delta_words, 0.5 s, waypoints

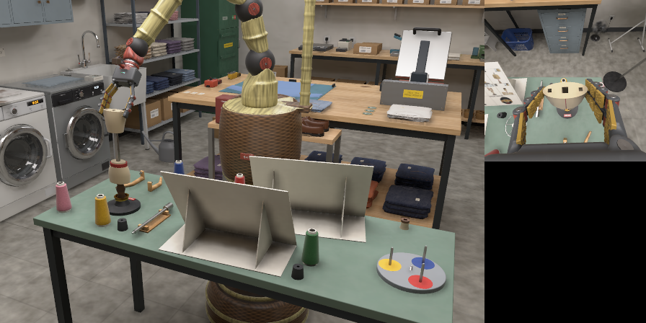R -464 419 1626, -23 77 -60, -93 1 36, 88. Base. Camera 805, 0 35 94, 100 -1 0

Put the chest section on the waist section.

R down 9 tipaway 0 close 11 B500500500
